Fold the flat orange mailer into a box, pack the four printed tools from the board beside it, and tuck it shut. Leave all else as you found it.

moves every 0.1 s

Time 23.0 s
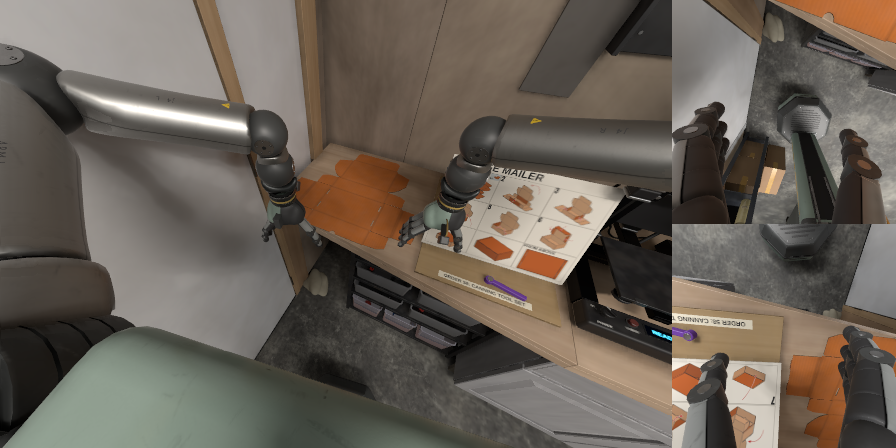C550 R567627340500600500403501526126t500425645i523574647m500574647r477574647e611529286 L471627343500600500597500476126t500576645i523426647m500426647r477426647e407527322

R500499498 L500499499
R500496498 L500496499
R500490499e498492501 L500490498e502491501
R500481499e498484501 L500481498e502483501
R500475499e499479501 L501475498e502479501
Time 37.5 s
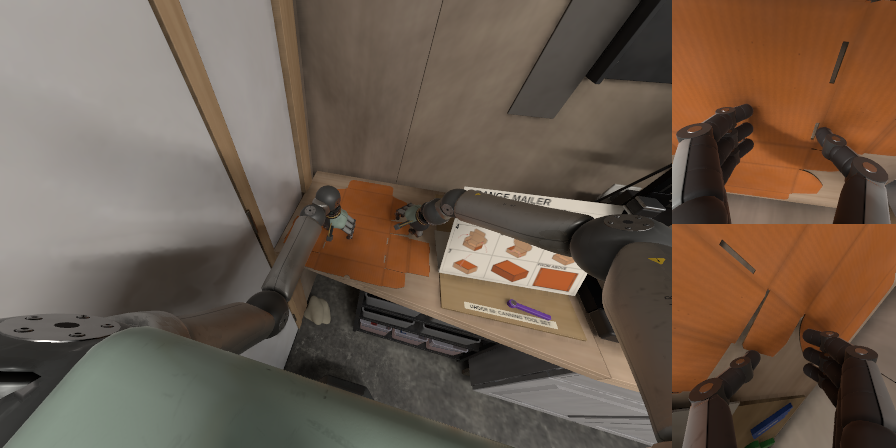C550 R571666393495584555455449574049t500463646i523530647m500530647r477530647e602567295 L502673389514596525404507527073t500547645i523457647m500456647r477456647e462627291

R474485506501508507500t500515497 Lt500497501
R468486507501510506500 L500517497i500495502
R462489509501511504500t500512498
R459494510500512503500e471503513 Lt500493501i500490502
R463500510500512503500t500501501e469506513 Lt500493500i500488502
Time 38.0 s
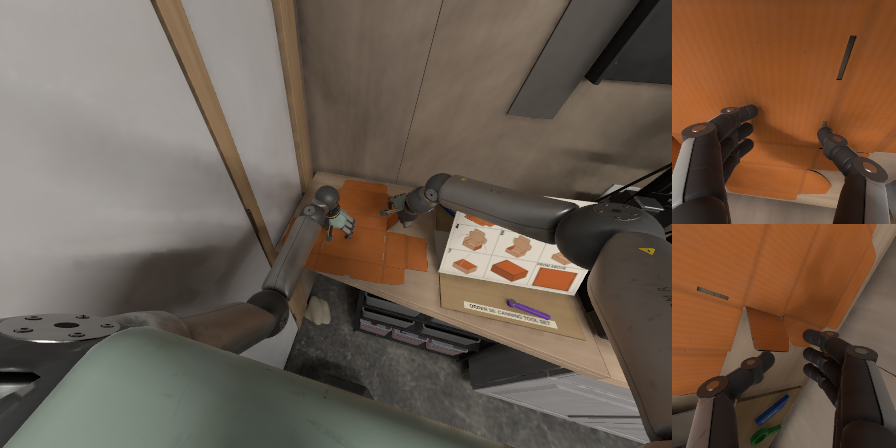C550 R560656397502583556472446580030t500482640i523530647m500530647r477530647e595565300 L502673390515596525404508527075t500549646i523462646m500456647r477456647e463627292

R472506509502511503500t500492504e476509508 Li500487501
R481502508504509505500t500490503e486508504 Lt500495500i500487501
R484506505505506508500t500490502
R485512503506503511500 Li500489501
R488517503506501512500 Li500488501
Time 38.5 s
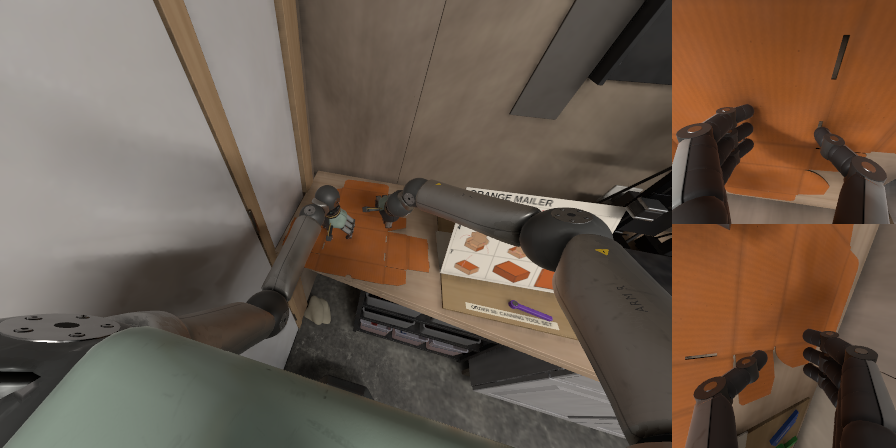C550 R548660399500579561490439579042t500471645i523530647m500530647r477530647e589571300 L503673389514596525404507527071t500545645i523458646m500456647r477456647e464627291

R491519503505501512500 Lt500497500
R495519502504501511500 Lt500497500i500487501
R497517501504500509500 Li500486502
R500512501503500506500
R502504499t500501501i500498500m500498500r500498500 Li500485502
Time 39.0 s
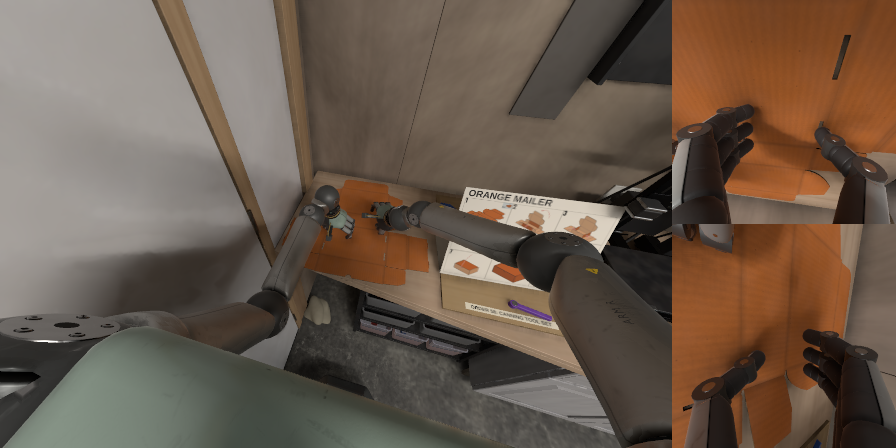C550 R545669400488574567502433574044t500469645i523530647m500530647r477530647e592580297 L502673389514596525404507527072t500545645i523459646m500456647r477456647e464627291

R504486494499504499500t500503500e508489500 Li500484502
R505470485498509497500t500509498i500495499m500495499r500495499e514479501 Lt500497501
R504463473499513496500t500502500i500498500m500498500r500498500e518480498 Li500483501
R503469466499514496500t500499500i500500499m500499500r500499500e514487497 Lt500498501i500482501
R502481477499509497500i500501500m500501500r500501500
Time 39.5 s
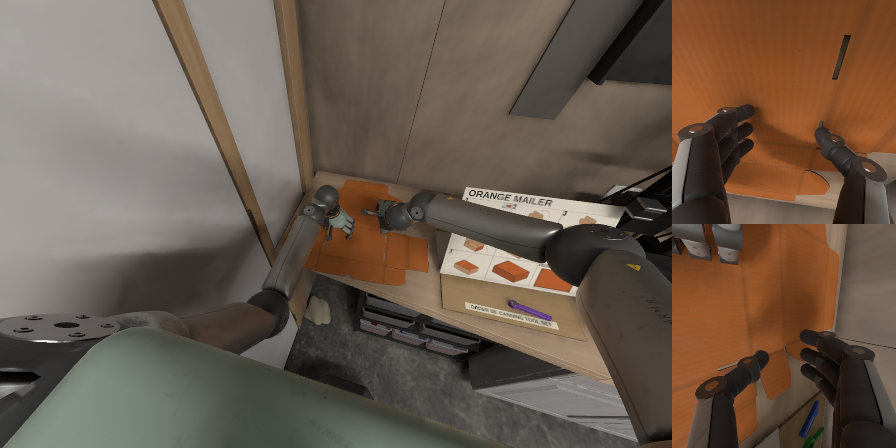C550 R546656389502575566512434574036t500473644i523527646m500527647r477527647e600573296 L503673389514596525404508527072t500546645i523459646m500456647r477456647e464627291

R501493492 Li500481501
Lt500498500i500480500
hold
Li500479500
hold
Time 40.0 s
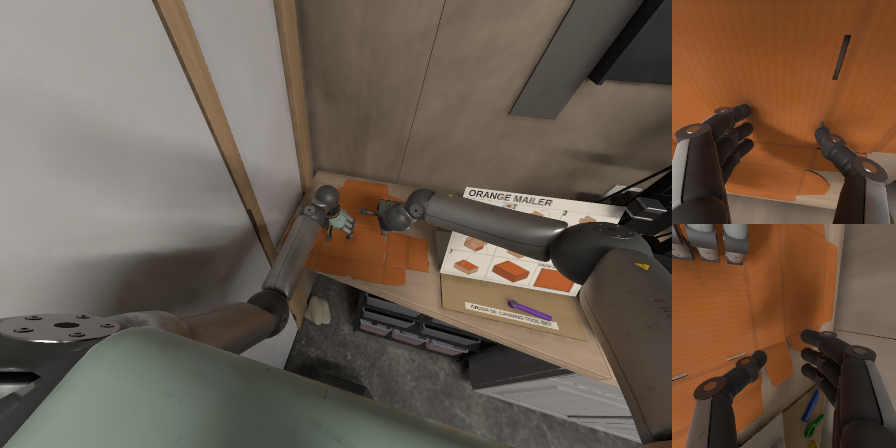C550 R547654387505575566513434574039t500471645i523528646m500527646r477527646e600572296 L503673389514596525404507527072t500546645i523453647m500456647r477456647e464627291

R502501501
R502502502 Li500485499
Lt500493500i500501500m500502500r500502500
Lt500487499i500509500m500506499r500506499
Lt500477498i500519501m500510499r500510499
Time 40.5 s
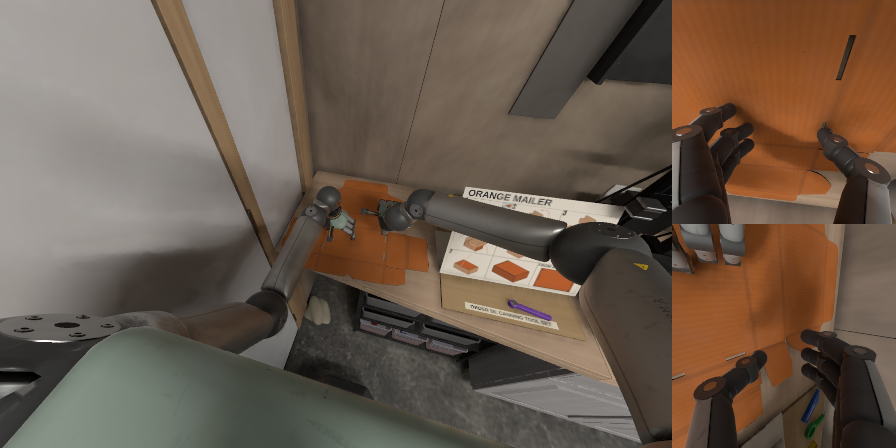C550 R547655388505575566513434574039t500471645i523528646m500527646r477527646e599572295 L503673389513596526404506527073t500548644i523439646m500458647r477458647e463627291

Lt500470496i500523501m500512499r500512499
R501497500t500497500i500503500m500503500r500503500 Lt500475498i500520502m500506500r500506500
R501487500 Lt500482499i500516501m500499500r500499500
R503482501500500499500 Lt500488500i500512502m500495501r500495501
R510491503498497496500 Lt500492500i500510501m500493500r500493500
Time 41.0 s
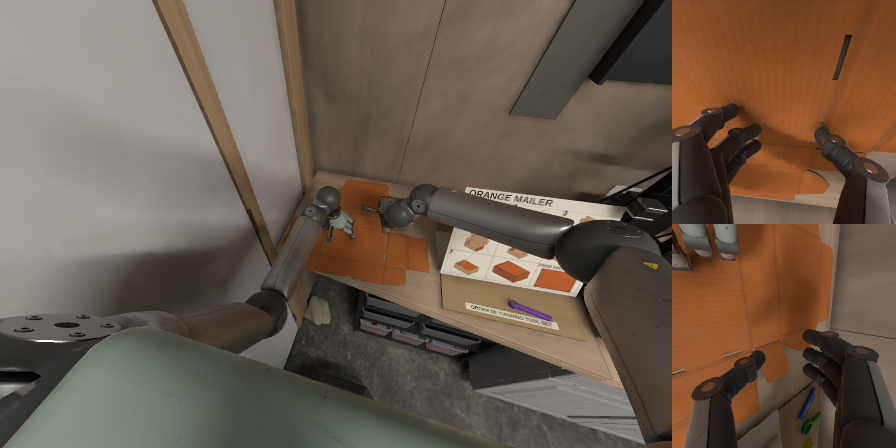C550 R547650387506575566512434574044t500469645i523530646m500530646r477530646e601570295 L503673389513596526404506526063t500545644i523443645m500465646r477465646e463627291

R516503505497493493500 Lt500494500i500509501m500494500r500494500
R522509508496491491500 Lt500495500i500507501m500495500r500495500
R525510509495490490500 Lt500495501
R525508509494489489500e496490504 Lt500495501i500505501m500497500r500497500
R525507508494489489500e496490504 Lt500495501i500504502
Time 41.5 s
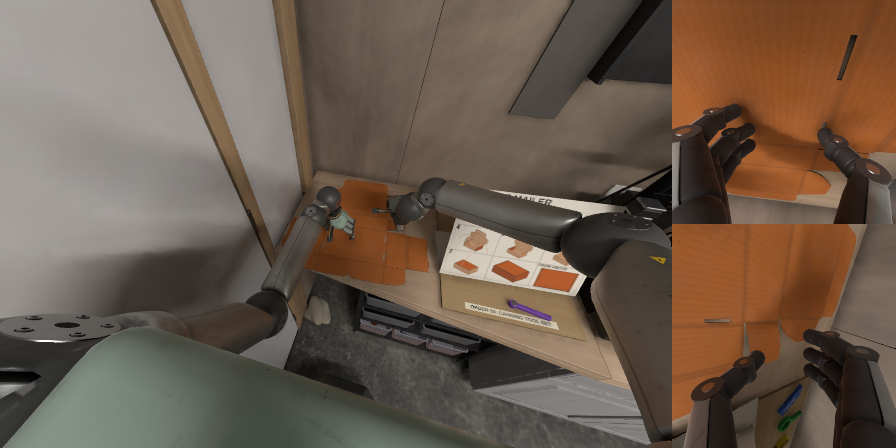C550 R559653391508579561488440579044t500468644i523530646m500530646r477530646e600567296 L503674389513596526404506526073t500549644i523446645m500458646r477458646e462627291

R524508507494489490500e496494503 Lt500494501m500499500r500499500
R523511507494489491500e495497503 Lt500490501i500505502m500501500r500501500
R520515508494489491500e488500506 Lt500487500i500507501m500503500r500503500
R515517508494490492500 Lt500486500i500508501m500504500r500504500
R508515507496491493500
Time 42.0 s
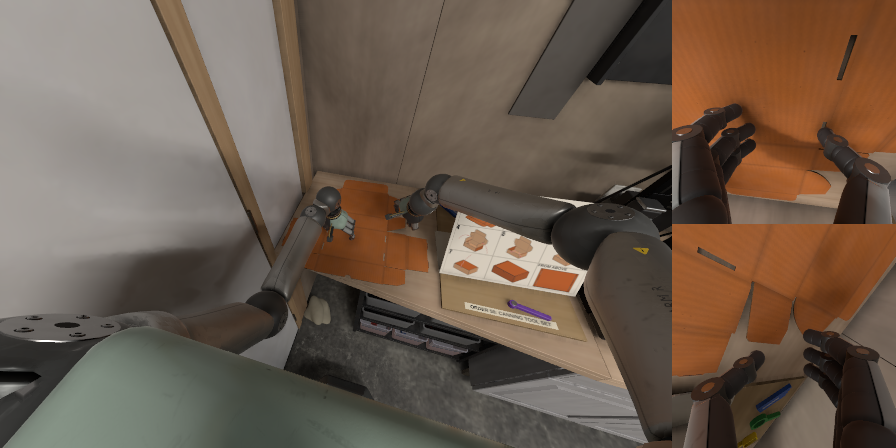C550 R570660395510584553462454580044t500468644i523530646m500530646r477530646e596565299 L503674389513596526404506526071t500548644i523445645m500460646r477460646e462627291

R503512504497494495500 Lt500488500i500507501m500501500r500501500
R502507502 Lt500491500m500499500r500499500
R500502501500499499500 Lt500493501i500506502m500498500r500498500
Lt500494501i500505502m500497500r500497500
R501500500500500500500 Lt500495501
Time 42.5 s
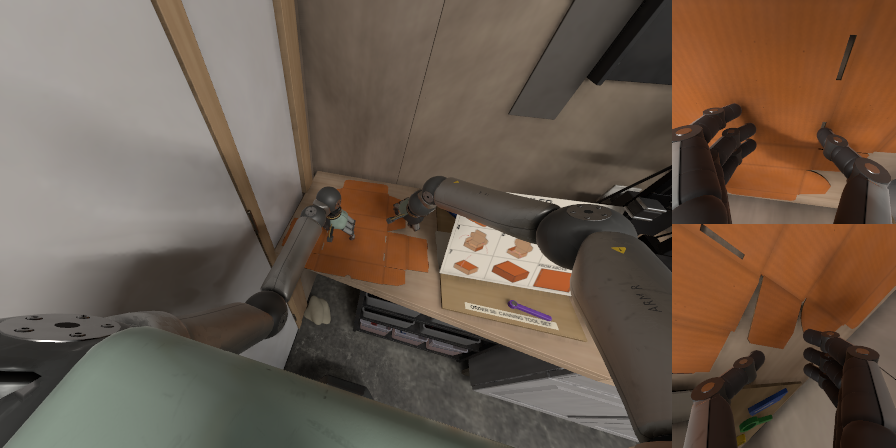C550 R571663396511585552455458579044t500468644i523530646m500530646r477530646e593567300 L503674388513596526404506526071t500548644i523445645m500459646r477459646e463627291

R500502500500500501500 Li500504501m500498500r500498500
R498509501500498502500 Lt500493500i500505501m500499500r500499500
R495513502500496503500 Lt500489500i500506501m500502500r500502500
R490511503501496505500 Lt500486500i500508501m500503500r500503500
R485503503502498507500 Lt500487500
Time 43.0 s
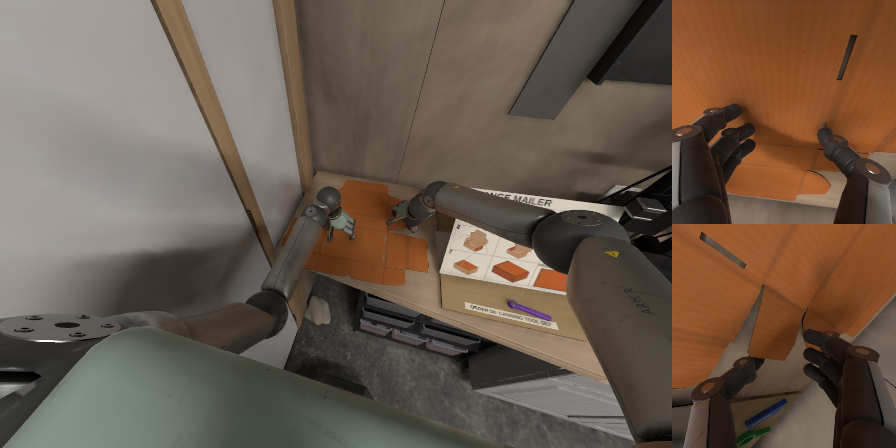C550 R569667397506585553454456577044t500468644i523530646m500530647r477530646e593570299 L503674388513596526404506526072t500548644i523445645m500459646r477459646e463627291

R483490504503500510500 Lt500489500i500507501m500501500r500501500
R480481505503502512500 Lt500491501i500506502m500499500r500499500
R480481505502506508500 Lt500493501i500505502m500498500r500498500
R479486505501509503500t500500501e486495508 Lt500494501m500497500r500497500
R477491506500510501500
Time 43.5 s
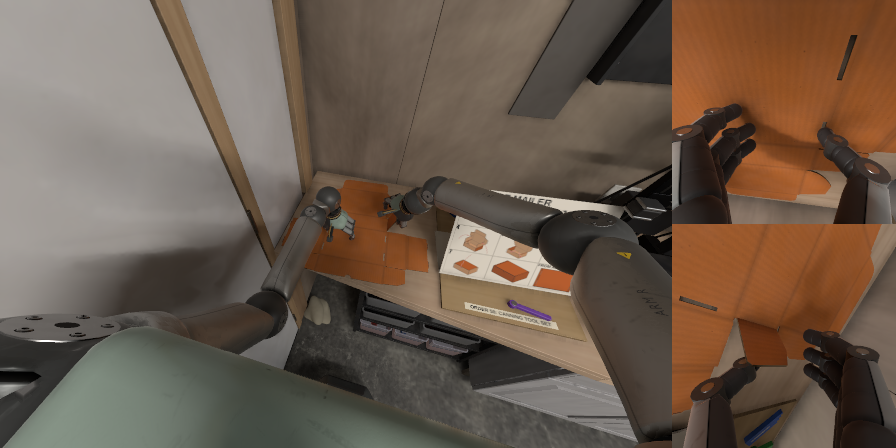C550 R558660400497582557467446577045t500467645i523530646m500530646r477530646e593568299 L503673389513596526404506526072t500549644i523446645m500459646r477459646e462627291

R478494506500509501500 Lm500499500r500499500
R480498505502508502500 Lt500489500i500506501m500502500r500502500
R482503504503507504500 Lt500487500i500508501m500503500r500503500
R483509504504505508500
R484514504505502511500 Lt500489500i500507501m500501500r500501500
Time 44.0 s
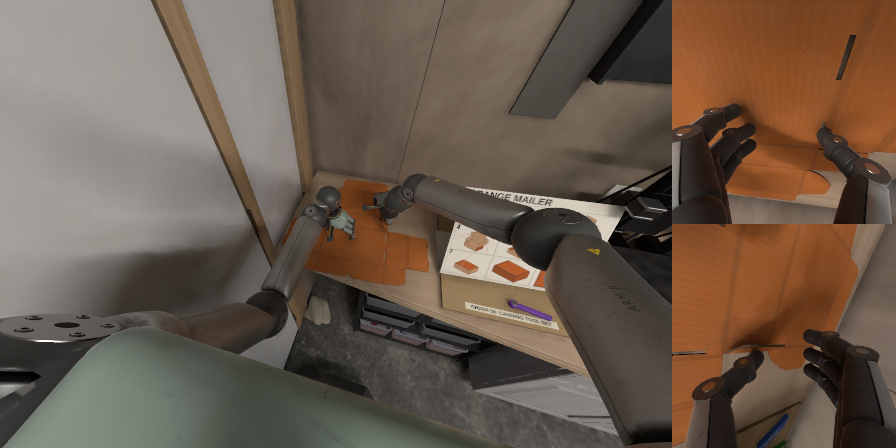C550 R547660402499580560482441579045t500467646i523530646m500530646r477530646e586572301 L503673388513596526404506526070t500548644i523445645m500460646r477460646e463627291

R487518503505501512500t500501499 Lt500491500i500506501m500499500r500499500
R491520502504501512500 Lt500493500m500498500r500498500
R495520501503501511500 Lt500494501i500505502
R497517500503500509500 Lt500495501m500498500r500498500
R499511500502500506500e500508497 Li500504501m500498500r500498500
